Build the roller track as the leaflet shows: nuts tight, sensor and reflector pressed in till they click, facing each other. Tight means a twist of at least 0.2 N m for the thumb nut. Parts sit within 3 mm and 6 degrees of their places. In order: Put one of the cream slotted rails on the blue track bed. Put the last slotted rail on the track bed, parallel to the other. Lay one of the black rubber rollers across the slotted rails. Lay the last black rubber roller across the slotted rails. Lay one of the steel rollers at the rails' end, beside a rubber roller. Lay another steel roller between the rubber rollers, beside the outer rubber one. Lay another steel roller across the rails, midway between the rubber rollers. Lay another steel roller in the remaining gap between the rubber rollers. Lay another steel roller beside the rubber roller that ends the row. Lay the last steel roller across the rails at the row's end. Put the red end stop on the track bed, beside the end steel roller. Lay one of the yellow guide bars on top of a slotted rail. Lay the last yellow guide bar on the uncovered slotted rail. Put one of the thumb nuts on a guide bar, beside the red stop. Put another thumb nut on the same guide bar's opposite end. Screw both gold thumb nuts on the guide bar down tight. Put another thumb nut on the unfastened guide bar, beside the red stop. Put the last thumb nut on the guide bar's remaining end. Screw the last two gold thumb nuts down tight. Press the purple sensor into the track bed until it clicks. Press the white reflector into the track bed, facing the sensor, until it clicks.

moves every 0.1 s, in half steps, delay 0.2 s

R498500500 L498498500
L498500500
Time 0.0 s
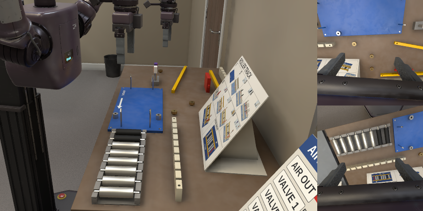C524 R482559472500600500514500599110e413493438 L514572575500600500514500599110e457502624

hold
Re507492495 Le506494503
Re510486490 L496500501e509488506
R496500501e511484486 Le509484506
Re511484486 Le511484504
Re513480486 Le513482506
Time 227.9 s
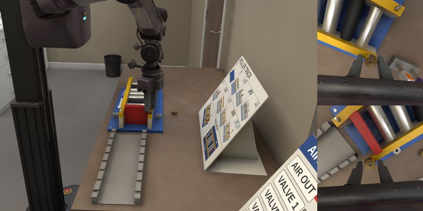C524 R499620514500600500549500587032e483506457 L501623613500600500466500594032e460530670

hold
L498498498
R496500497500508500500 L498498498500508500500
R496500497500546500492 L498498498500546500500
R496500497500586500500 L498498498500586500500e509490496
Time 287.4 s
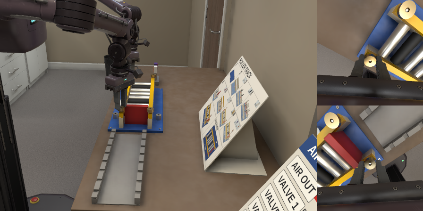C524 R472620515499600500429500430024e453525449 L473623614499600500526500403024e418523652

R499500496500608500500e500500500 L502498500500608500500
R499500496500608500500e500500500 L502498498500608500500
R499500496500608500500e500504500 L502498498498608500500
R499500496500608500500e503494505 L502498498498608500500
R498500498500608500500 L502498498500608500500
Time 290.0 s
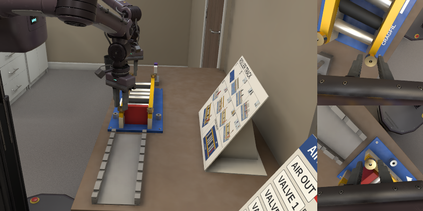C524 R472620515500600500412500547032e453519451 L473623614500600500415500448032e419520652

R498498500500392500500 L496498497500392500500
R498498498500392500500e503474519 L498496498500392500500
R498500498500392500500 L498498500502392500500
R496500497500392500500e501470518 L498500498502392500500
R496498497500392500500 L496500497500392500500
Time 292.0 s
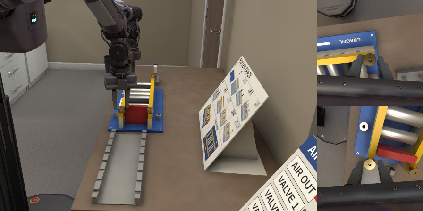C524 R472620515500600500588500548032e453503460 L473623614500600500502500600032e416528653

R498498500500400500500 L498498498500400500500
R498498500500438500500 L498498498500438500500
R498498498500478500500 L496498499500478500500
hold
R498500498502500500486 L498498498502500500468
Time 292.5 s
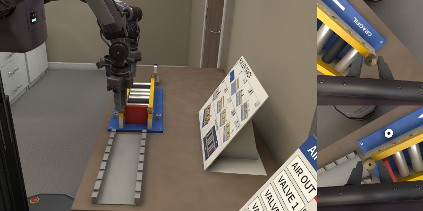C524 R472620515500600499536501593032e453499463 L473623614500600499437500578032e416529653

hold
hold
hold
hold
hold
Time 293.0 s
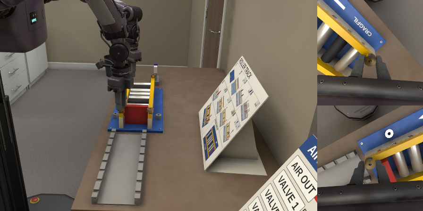C524 R472620515500600500536500593024e453500463 L473623614499600500437499578025e416529653

R496498497500508500492 L498498498498508498500
R496498497500546500500 L498498498498546498500e504492499
R496498499500588500500 L498498498500588500500
R496498499500606500500 L498498498500606500500
R496498499500608500500 L498498498500608500500
R498498500500608500500 L498498500500608500500
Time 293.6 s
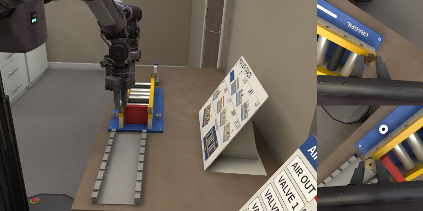C524 R472620515500600500573500568024e453504459 L473623614500600500478500597025e416528653

R498498500500608500500 L498498500500608500500e507492497
R498498500500608500500 L498498500498608500500
R498498500500608500500 L498498500498608500500
R498498500500608500500 L498498500500608500500
R500498500500608500500e500524490 L498498502500608500500e511488496
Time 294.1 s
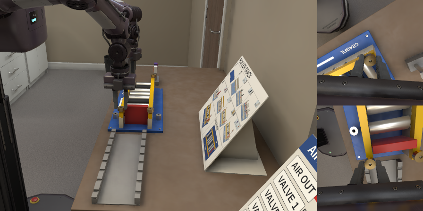C524 R472620515500600500596500472024e454513454 L473623614500600500572500569025e417527653

R500498500500608498500 L500498502500608500500
R500498498500608498500 L500498502500608500500
R500498498500608500500 L500498502500608500500
R500498498500608500500 L500498502500608500500
R500498498500608498500e497522493 L502498502500608498500e509492498
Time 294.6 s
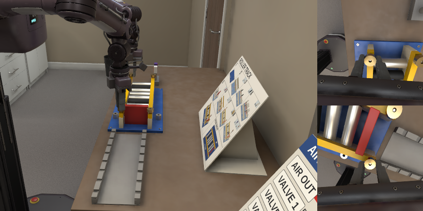C524 R472620515500600500525500403024e453521450 L473623614500600500596500473025e418525653

R500498498500608498500 L502498502500608498500
R500498498500608500500e500502500 L502498502500608498500
R501500496500610500500 L502498500500608498500
R501500496500610500500e502498502 L502498500500608498500
R501500496500608500500e503492505 L502498500500606498500e507492497
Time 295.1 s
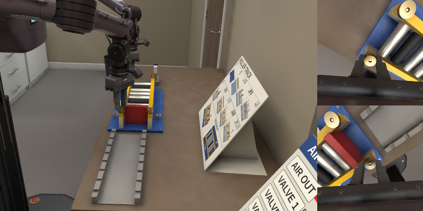C524 R472620515500600501429500429024e453525449 L473623614499600500526500403025e418523652

R499500496498608500500 L502498500498608500500
R499500496498608500500e503500507 L502498498498608500500
R499500496500608500500 L502498498500608498500e509488494
R499500496500608500500e500496500 L502498498498608498500
R499500496500608500500e503498507 L502498498498608500500
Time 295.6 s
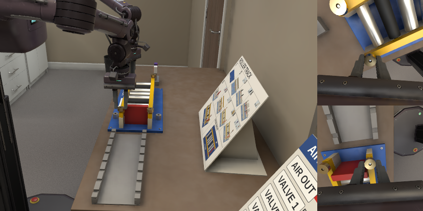C524 R472620515500600500403500525024e453525449 L473623614499600500430500428025e419520652

R497500495500608500500e503498507 L502498498500608500500
R497500495500608500500e503500507 L500498498500608500500
R496500497500600500500 L500498498500600500500
R496500497500562500500 L500498498500562500500
hold
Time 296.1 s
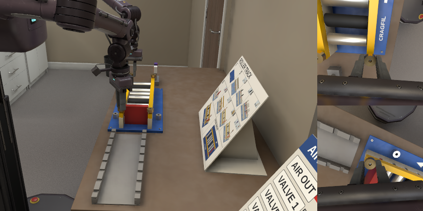C524 R472620515501600500472500596024e453525449 L473623614500600500403500523025e420518651

hold
L500498498500500500500
hold
hold
R496500497500500500510 L498498498500498500510
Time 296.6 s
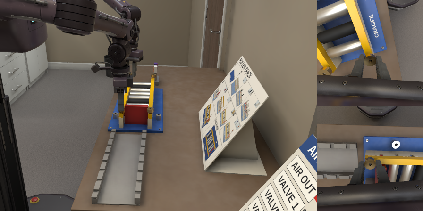C524 R472620515501600500489500599024e452526448 L473623614500600500409500540025e420517651

R496500497500500500508 L498498498500498500508
hold
L498498498
L496498497500500500500
R498492500
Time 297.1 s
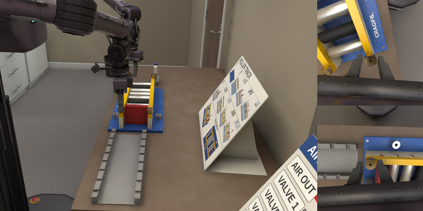C524 R472621515500600500489500599032e452526448 L474623614500600500408500540032e420517651

R498488500500494500500 L498498500500492500500
R498492498500462500500 L498498500500454500500
R498496498500426500500e503482507 L498498498500414500500
R498498498500412500500 L498498498500396500500
R498498498500410500500e504474509 L496498499500392500500
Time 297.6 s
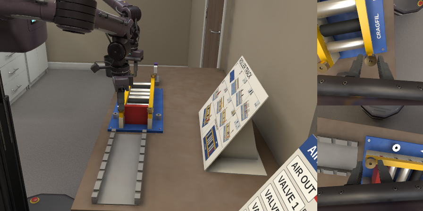C524 R472619515500600500461500592032e453524449 L474623614500600500400500507033e420519651

R496498499500410500500 L496498499500392500500
R498498500500410500500 L498498498500392498500
R496500497500408500500 L498500498502392500500
R498498498500408500500e502476513 L499498496502400500500
R498500498500410500500e502484513 L496498497500438500500e505502497
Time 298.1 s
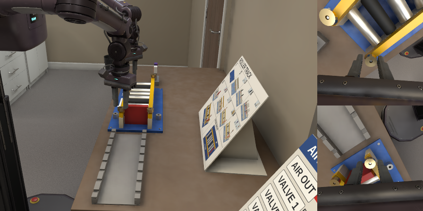C524 R472619515500600500405500530032e453518451 L473623614500600500443500418033e419521652

R498500498500416500500e501478514 L496496497500478500500
R496512497500448500500 L498496498
R498524498
R498520498
hold
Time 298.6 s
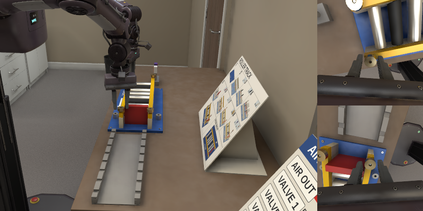C524 R472622515500600500404500473032e454515454 L473623614500600500468500405033e419521652

hold
R496498499502500500468 L498498498500500498468
hold
L496498499500500500500
hold
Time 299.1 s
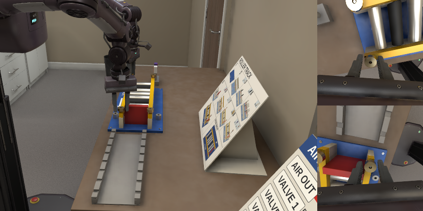C524 R472623515500600500404500473032e454515453 L474623614500600500468500405032e419521652

hold
L498498500
R498498498500508500500 L498498500500508500500
R498498498500546500500 L498498500500546500500
R498498498498586500500 L498498500500586500500
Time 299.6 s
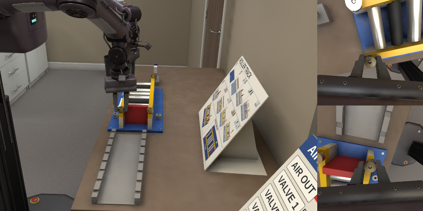C524 R472623515500600500403500475025e454516453 L473623614500600500466500406025e419521652

R498498498498604500500e499528492 L498498500500606500500
R498498498500608500500 L498498502500608500500e512490492
R498498498500608500500 L498498502500608500500
R498498498500608500500 L500498502500610500500
R498498498500608500500e497526493 L500498502500610500500
